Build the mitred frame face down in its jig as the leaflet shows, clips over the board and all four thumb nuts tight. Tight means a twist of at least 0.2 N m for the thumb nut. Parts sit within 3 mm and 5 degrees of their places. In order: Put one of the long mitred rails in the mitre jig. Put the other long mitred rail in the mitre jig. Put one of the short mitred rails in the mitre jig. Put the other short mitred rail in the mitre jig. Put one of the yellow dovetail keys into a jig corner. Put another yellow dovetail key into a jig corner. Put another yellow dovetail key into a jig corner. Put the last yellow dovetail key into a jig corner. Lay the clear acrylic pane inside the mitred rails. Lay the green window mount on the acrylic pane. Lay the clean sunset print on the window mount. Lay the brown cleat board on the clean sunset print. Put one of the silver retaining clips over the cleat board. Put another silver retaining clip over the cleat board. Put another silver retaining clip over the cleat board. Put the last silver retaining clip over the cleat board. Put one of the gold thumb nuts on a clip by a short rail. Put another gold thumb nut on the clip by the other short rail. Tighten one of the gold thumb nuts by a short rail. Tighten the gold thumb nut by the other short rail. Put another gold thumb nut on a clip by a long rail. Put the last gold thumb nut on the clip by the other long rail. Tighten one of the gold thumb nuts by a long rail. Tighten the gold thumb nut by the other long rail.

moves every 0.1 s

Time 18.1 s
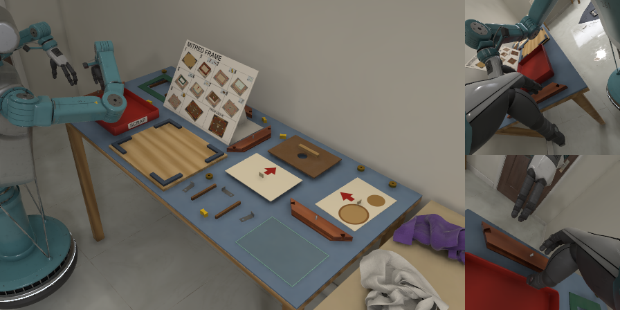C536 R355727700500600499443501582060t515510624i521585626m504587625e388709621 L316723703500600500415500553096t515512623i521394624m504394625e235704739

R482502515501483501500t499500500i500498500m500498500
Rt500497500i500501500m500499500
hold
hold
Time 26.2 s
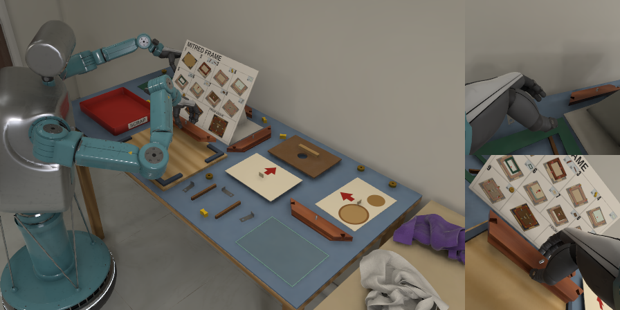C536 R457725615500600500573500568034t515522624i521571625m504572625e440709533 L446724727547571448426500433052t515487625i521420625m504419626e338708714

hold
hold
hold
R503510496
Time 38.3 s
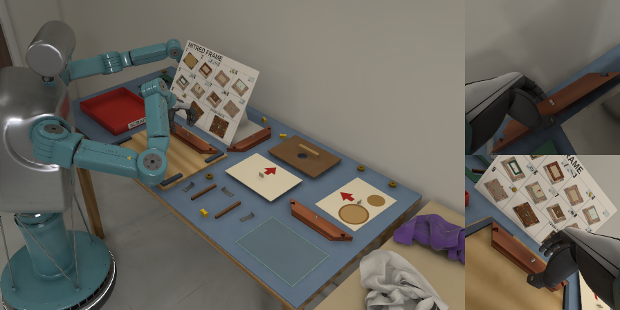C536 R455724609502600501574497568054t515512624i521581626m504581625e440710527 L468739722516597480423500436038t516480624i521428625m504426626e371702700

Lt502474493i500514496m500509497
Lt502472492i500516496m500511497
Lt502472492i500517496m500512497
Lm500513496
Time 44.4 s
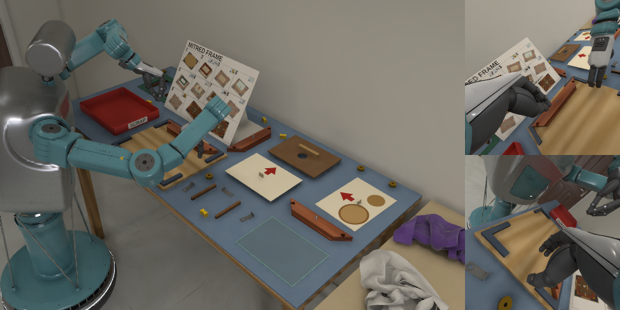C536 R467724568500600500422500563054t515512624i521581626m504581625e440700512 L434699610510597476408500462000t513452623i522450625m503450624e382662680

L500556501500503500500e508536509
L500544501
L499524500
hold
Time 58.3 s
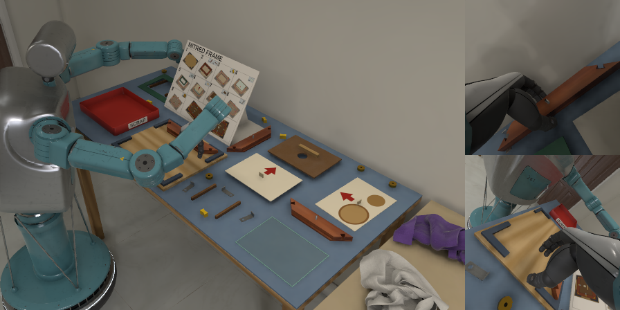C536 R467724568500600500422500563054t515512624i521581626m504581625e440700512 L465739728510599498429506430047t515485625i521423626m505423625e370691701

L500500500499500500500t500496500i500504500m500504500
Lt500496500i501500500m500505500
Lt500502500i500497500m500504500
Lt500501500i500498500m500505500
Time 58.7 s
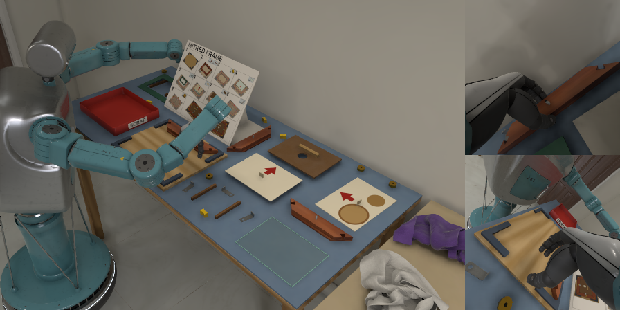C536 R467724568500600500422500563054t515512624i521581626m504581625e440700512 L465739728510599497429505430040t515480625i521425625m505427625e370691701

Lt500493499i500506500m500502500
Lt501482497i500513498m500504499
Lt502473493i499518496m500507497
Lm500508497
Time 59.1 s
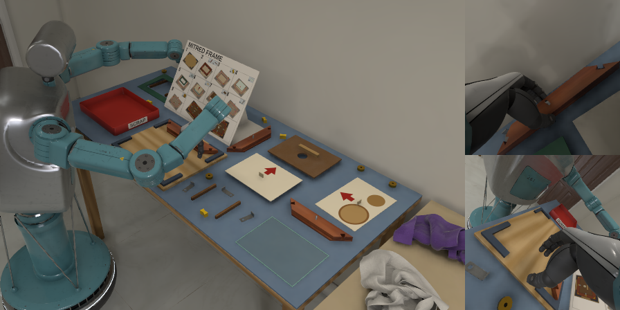C536 R467724568500600500422500563054t515512624i521581626m504581625e440700512 L465739728510599497429505430034t515478624i521428625m504428625e370692701

Lt502474493i499517496m500510497
hold
hold
Lt502474492
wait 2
Lt501487497i500509498m500505499
Lt500501500i500501500m500501500
Lt500501500i500499500m500499500
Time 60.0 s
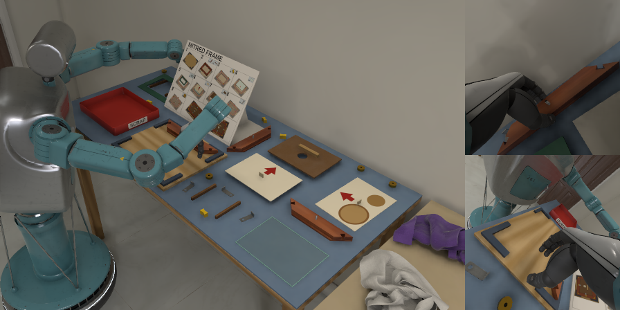C536 R467724568500600500422500563054t515512624i521581626m504581625e440700512 L465739728510599497429505430036t515479624i521428625m504428625e370692701

Lt500501500i500498500m500498500
Lt500501500i500498500m500497500
Lt500502500i500497500m500497500
Lt500502500m500499500
Li500499500
hold
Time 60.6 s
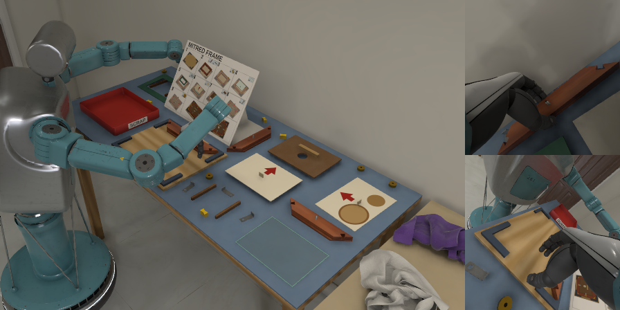C536 R467724568500600500422500563054t515512624i521581626m504581625e440700512 L465739728510599497429505430042t515482624i521424626m504425625e370691701

L500501500
L500502500t500494500i500505500m500505500
hold
Lt500499500i500501500m500501500
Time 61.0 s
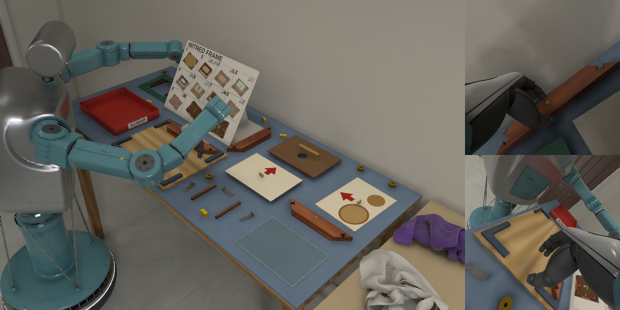C536 R467724568500600500422500563054t515512624i521581626m504581625e440700512 L465740728510599497429505430038t515480625i521427626m504427626e370692701

Lt501490498i500505499m500503499
Lt502481495i500511497m500506497
Lt502476493i500515496m500509497
Lt502476493i500515496m500510497
Lt502475493i499516496m500512497
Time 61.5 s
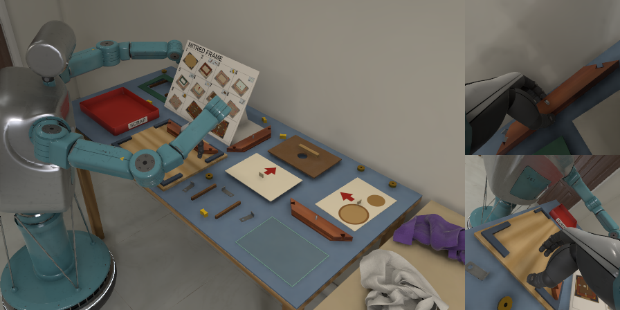C536 R467724568500600500422500563054t515512624i521581626m504581625e440700512 L465740728510599497429505430035t515478624i521428625m504426625e370692701

hold
hold
Lt502475493m500509497
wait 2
L500498500
L500496500
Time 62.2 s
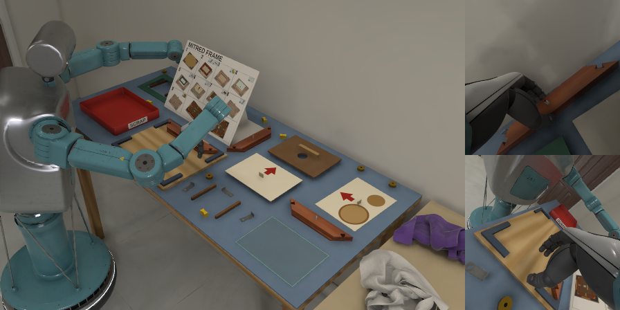C536 R467724568500600500422500563054t515512624i521581626m504581625e440700512 L465740728510599497429505430034t515478624i520429625m504429625e370692701

L499494501
L496492504
L490489510
L483487517
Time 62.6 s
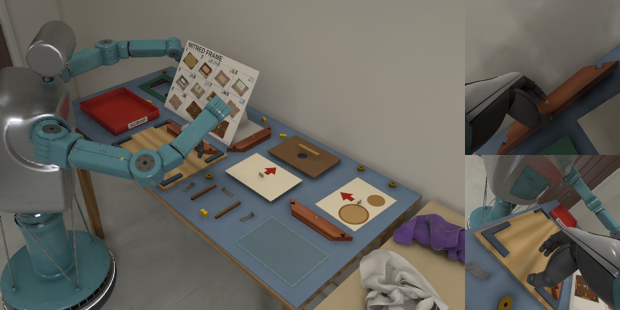C536 R467724568500600500422499563054t515512624i521581626m504581625e440700512 L463737730510599497429505430034t515478624i520429625m504429625e368690703

L476487523e478492514
L471487528500501500500e473492516
L466486531e471494517
L463486533500502500500e468496516
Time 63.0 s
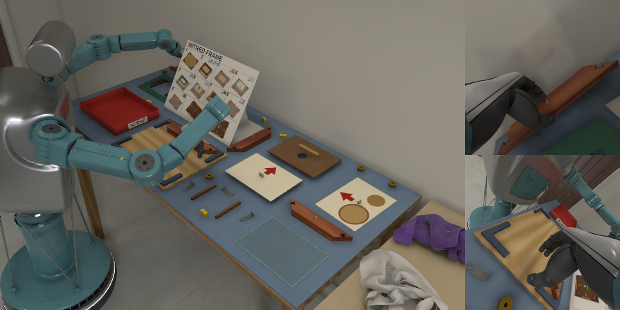C536 R467724568500600500422499563054t515512624i521581626m504581625e440700512 L451731741510599497428505430034t515478624i520429625m504429625e358688709

L461485533
L459485530500501500500
L456487517500501500500
L453489501
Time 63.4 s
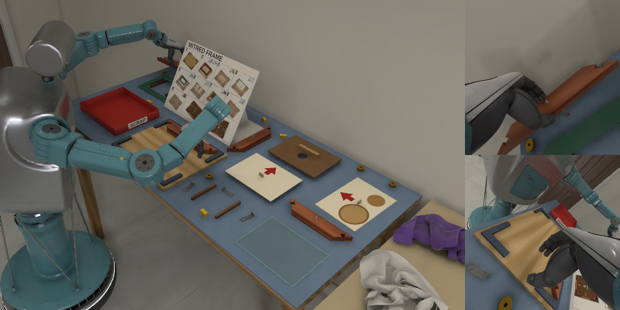C536 R467724568500600500422499563054t515512624i521581626m504581625e440700512 L434726752510599497427506432034t515478624i520429625m504429625e342687715

L452492483
L455495471
L461497468
L467498471499501501500
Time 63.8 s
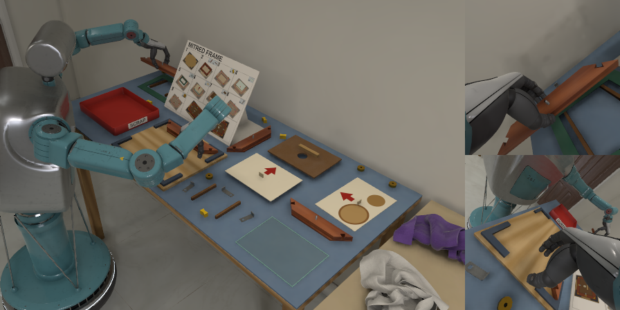C536 R467724568500600500422499563054t515512624i521581626m504581625e440700512 L416723743511599498427507432034t515478624i520429625m504429625e321688717

L480499482
L493500493499500501500
hold
hold
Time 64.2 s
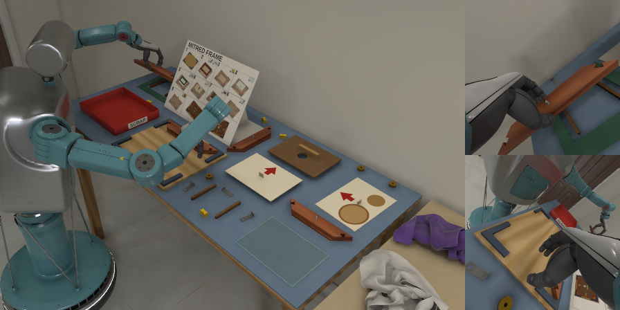C536 R467724568500600500422499563054t515512624i521581626m504581625e440700512 L411723738510599497427505432034t515478624i520429625m504429625e316688717

hold
L490499482500502500500t501474493i500516496
L481499462500504500500
L482499446500505500500
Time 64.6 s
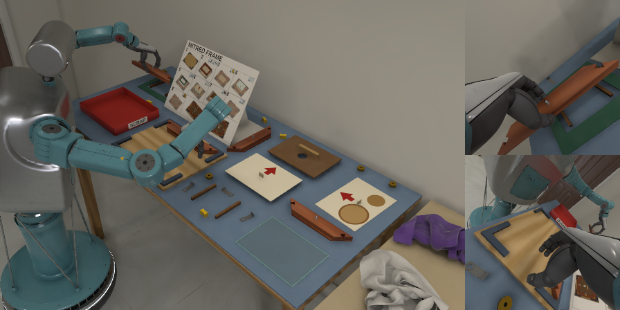C536 R467724568500600500422499563054t515512624i521581626m504581625e440700512 L407723731510599497425505434034t515478624i521429625m504429625e311688716

L490500438500506500500
L500500435500506501500
L506499434499506500500e521495503
L509499433499506500500e531492503
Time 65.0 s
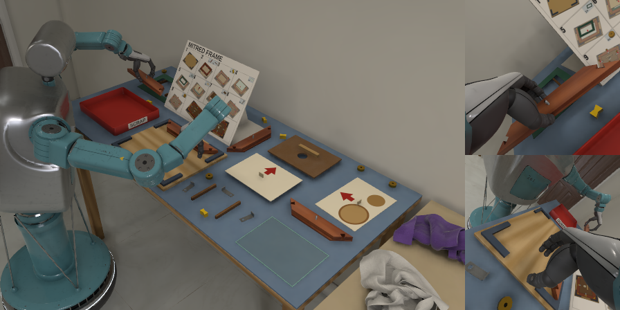C536 R467724568500600500422500563054t515512624i521581626m504581625e440700512 L406723704510599496420506441034t514478624i521429625m504429625e313688716

L510499434500506500500e537491503
L510500435500505501500
L511499435499505500500
L511499435499506500500
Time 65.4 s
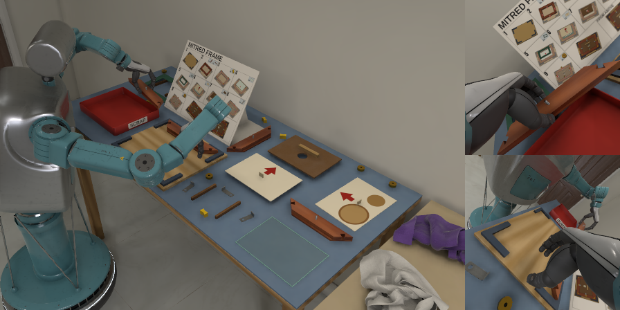C536 R467724568500600500422500563054t515512624i521581626m504581625e440700512 L410722677509599496415506447034t514478624i521429625m504429625e332684717

L510499435499506500500e561490486
L510499435500506500500e565486477
L510499435500506500500
L511499435500506500500
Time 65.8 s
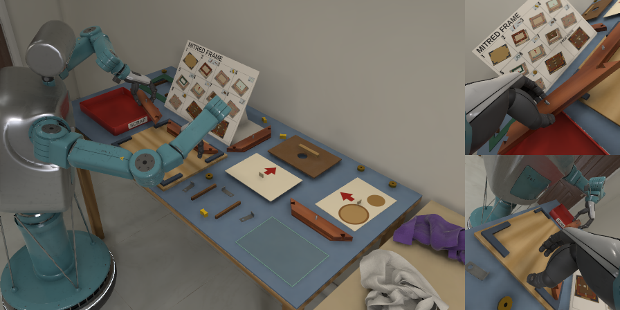C536 R467724568500600500422500563054t515512624i521581626m504581625e440700512 L415722650509599495411506454034t514478624i521429625m504429625e358679708

L511499435499506500500
L515499436499506500500e553491453
L520499441499507500500
L527499464500507500500
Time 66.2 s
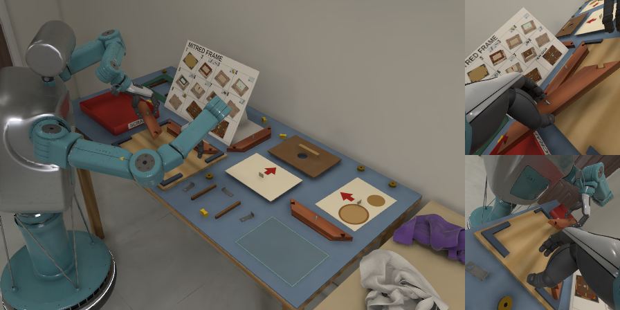C536 R467724568500600500422500563054t515512624i521581626m504581625e440700512 L421722624508599494408505462034t514478624i521429625m504429625e381676689

L531499488500506499500
L523499501499504499500
hold
hold
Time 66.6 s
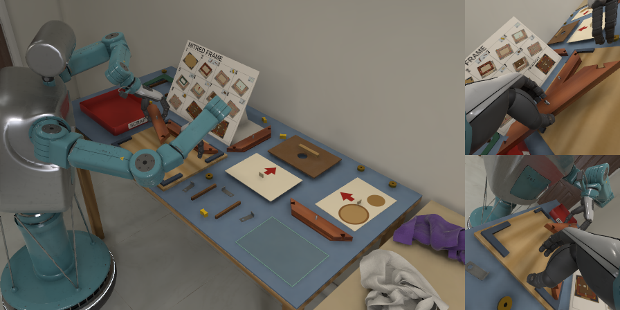C536 R467724568500600500422500563054t515512624i521581626m504581625e440700512 L430722621508599493406505467034t514478624i521429625m504429625e383678687

hold
L500500501
B499498502
B496491507
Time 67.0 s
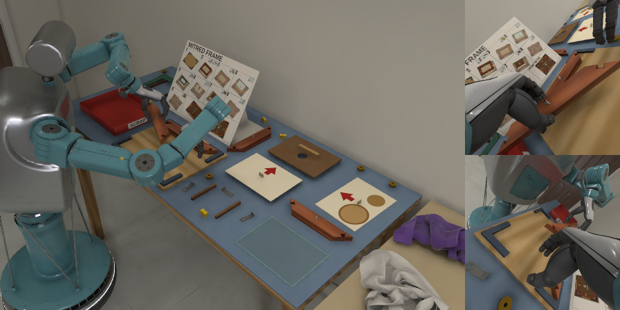C536 R467724568500600500422500563054t515512624i521581626m504581625e440700512 L430722621509599493406506467034t514478624i521429625m504429625e383678687

L500500500501500500500 B493480514
B490470521
B487460527
Lt503474493 B484452533
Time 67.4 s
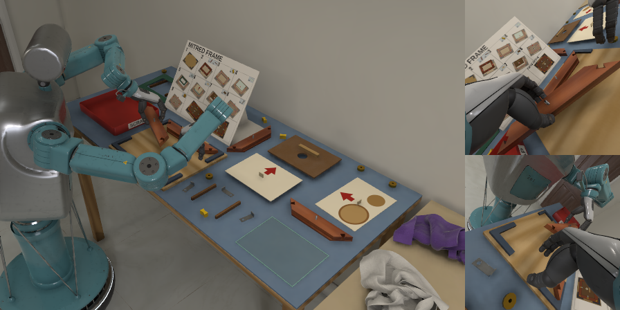C536 R468724565500600500419500558054t515512624i521581626m504581625e444700507 L427722615509599494408506462034t514478624i521429625m504429625e377678678

B483446538
B482441541
B481438543
B480437544
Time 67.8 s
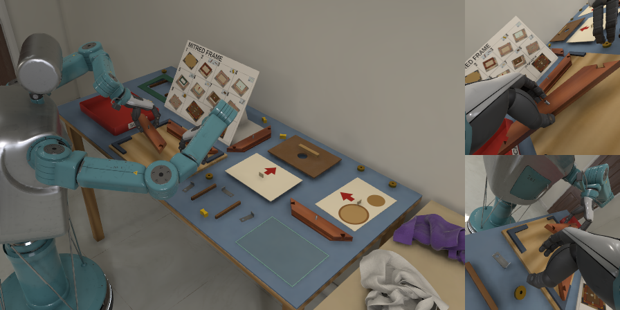C536 R470724557500600500412500548054t515512624i521581626m504581625e454700497 L424722602510599495413506451034t514478624i521429625m504429625e366678658

B481438544
B482441542
B483445539
B484451534
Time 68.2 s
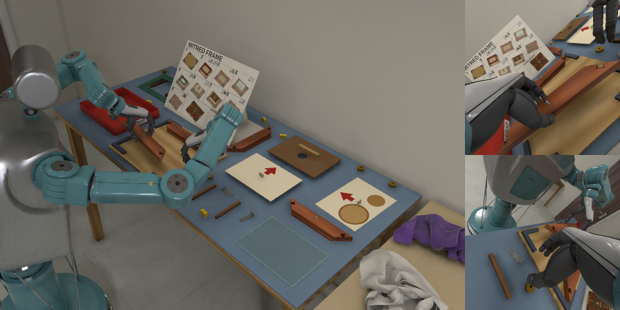C536 R473724550499600500407499536054t515512624i521581626m504581625e465700488 L422722588510599497420506440034t514478624i521429625m504429625e357678637

B486459529
B489468523
B493477516
B496487509
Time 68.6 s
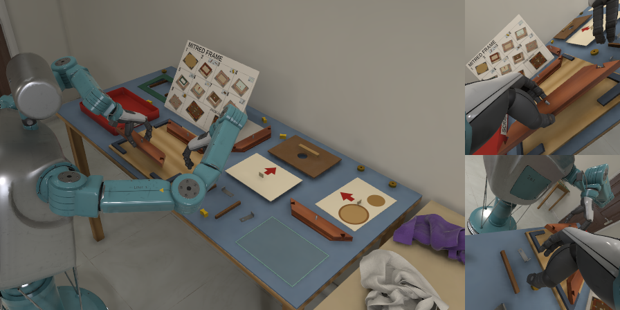C536 R476724546500600500404499529054t515512624i521581626m504581625e472700484 L421722580510599497425506434034t514478624i521429625m504429625e353678624

hold
hold
hold
hold
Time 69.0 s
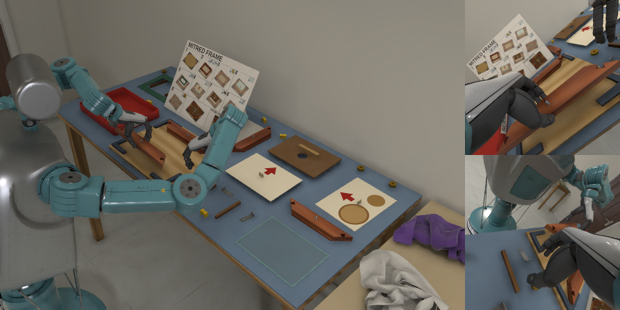C536 R476724546500600500404500529054t515512624i521581626m504581625e472700484 L421722580510599497425506434034t514478624i521429625m504429625e353678623

hold
hold
L499517501
L499531501
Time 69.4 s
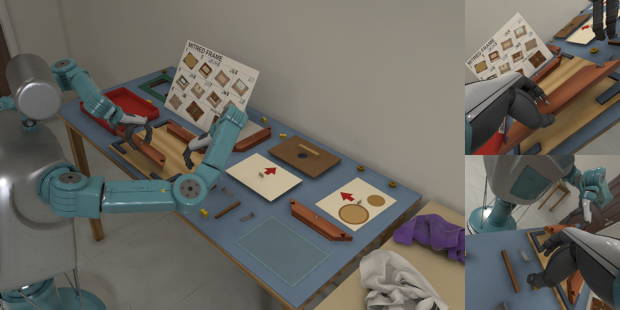C536 R476724545500600500404500529054t515512624i521581626m504581625e472700483 L421726580510599497425506434034t514478624i521429625m504429625e353679623

L499526500
hold
hold
hold
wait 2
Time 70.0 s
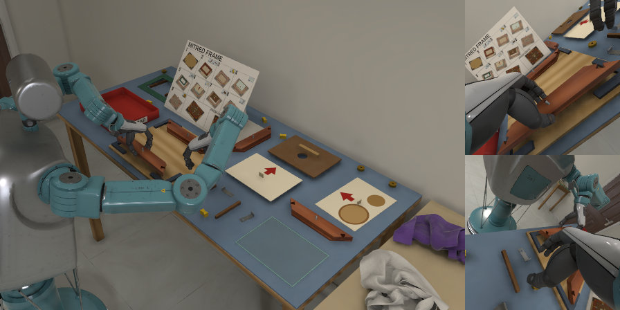C536 R476724546500600500404500529054t515512624i521581626m504581625e472700483 L421731580510599497425506434034t514478624i521429625m504429625e353683624

hold
hold
L501499501
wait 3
L502504503t504475493m501508498
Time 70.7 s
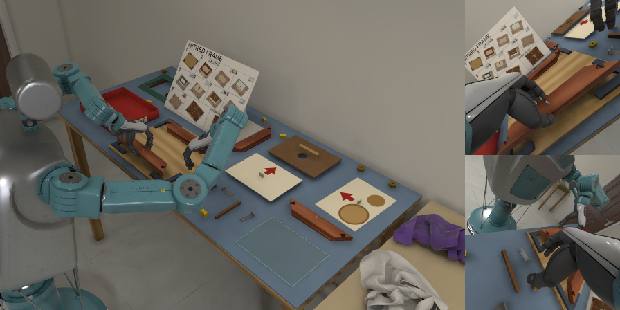C536 R476724546500600500404500529054t515512624i521581626m504581625e472700483 L421731580510599497425506434034t514478624i521429625m504429625e353683624

L503507505500499500500
L502508504
L501507501501499500500
L501507500502499501500t502476493i499515496
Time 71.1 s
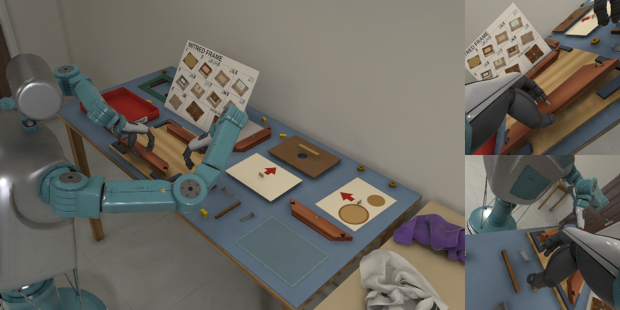C536 R476724546500600500404500529054t515512624i521581626m504581625e472700483 L422734582510599498426506433034t516478624i521429625m504429625e353685624

L501506499503500503500
L502504498
L503502497
L502504497498500499500
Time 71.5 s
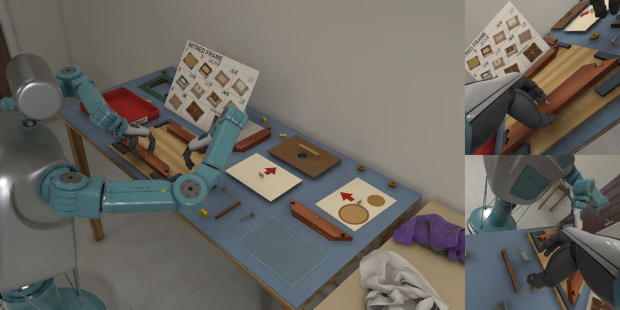C536 R476724546500600500404500529054t515512624i521581626m504581625e472700483 L423736581507600501426506433034t515478624i520429625m504429625e356685622

L499506497497500497500e496503503
L496505496
L495502495
L496502496
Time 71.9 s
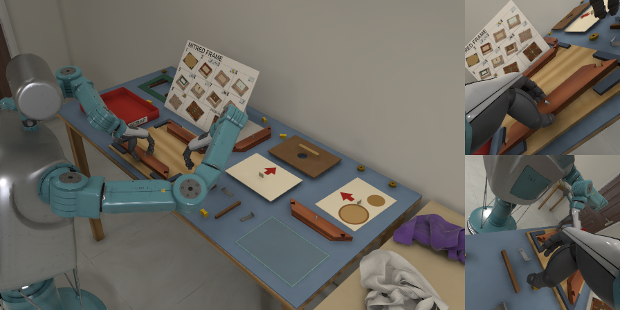C536 R476724546500600500404500529054t515512624i521581626m504581625e472700483 L422737581510599499426507433034t515477624i520428625m504428625e355686623

hold
hold
L499500499
L500499499
L499499498499501500500
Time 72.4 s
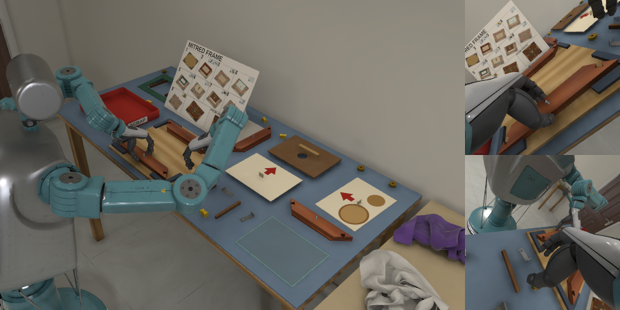C536 R476724546500600500404500529054t515512624i521581626m504581625e472700483 L421737580510600499426506433034t515477624i520428625m504428625e355686623

L498500498499502500500
L499500498
L500500499500501500500
hold
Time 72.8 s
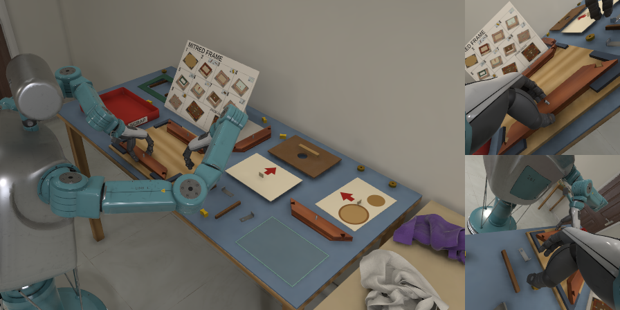C536 R476724546500600500404500529054t515512624i521581626m504581625e472700483 L421737580510599498425506435034t515477624i520428625m504428625e354686624

L500501499
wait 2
R488501502500484500500t500498500i500502500m500502500e499493508 Lt501488498i500508499m500504499
R475502504500469500500e499484517 L500500499t500501500i500501500m500501500
R468503506500461499500e498478521 Li500499500m500499500
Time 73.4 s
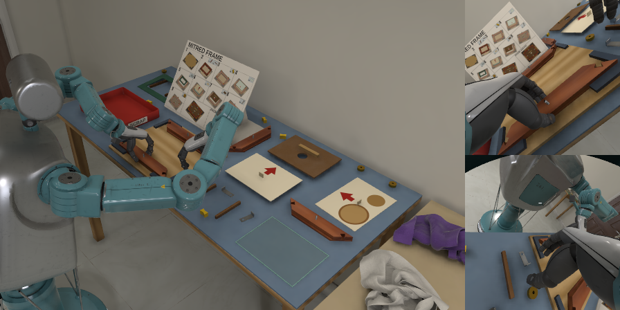C536 R471725546500600500400500507057t515511624i521582626m504582625e472697487 L421737580510599498425506435036t515478624i520427625m504428625e354686624

R469503506500460500500e496477522 Lt500501500i500499500m500498500
R469503505500460500500e494477524 L499499499t500501500i500498500m500498500
R469503505500462500500e493477523 L499498500t500503500i500498500m500497500
R473502504500466500500e492478521 L500492500t500509500i500491500m500492500
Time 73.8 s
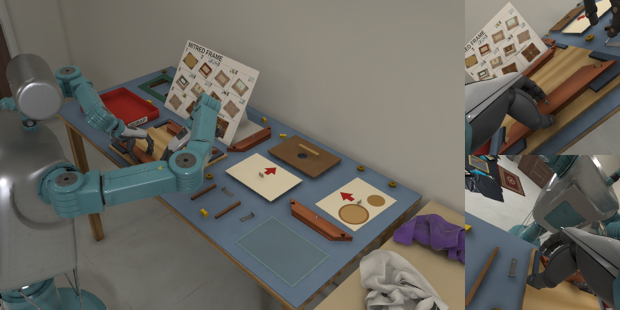C536 R458726549500600500412500452058t515510624i521583626m504583625e470688496 L421737580510599498425506435040t515480624i520424626m504425626e354686624

R479502504500473500500e492483518 L500486502500499500500t500503500i501496500m500497500
R488501502500484500500e495490511 L496476512500495501500t500507500i501493500m500494500
R495500501 L491472525500490502500t500505500
L487479540500483503500i500498500
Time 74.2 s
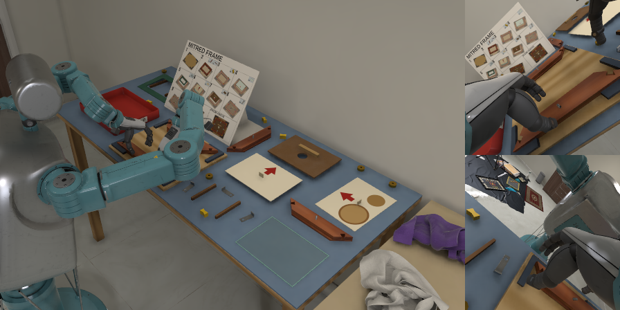C536 R452726549500600500428500431058t515510624i521583626m504583625e468683501 L419728585509600498429505429055t515488624i521417626m504418626e351681625

L483490552501478504500e476491510
R500500500 L480496558501475505500
L480497558500475504500
L483498550499479504500
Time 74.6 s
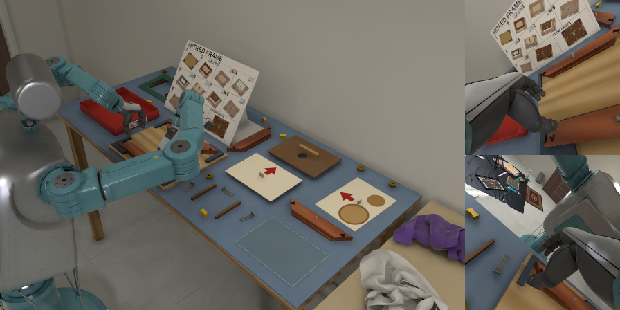C536 R452726550500600500427500431058t515510624i521583626m504583625e468683501 L411725607503600500457502410058t515490624i521417626m504417626e340679629

L487498540500483503500
L492498523500490502500
hold
hold
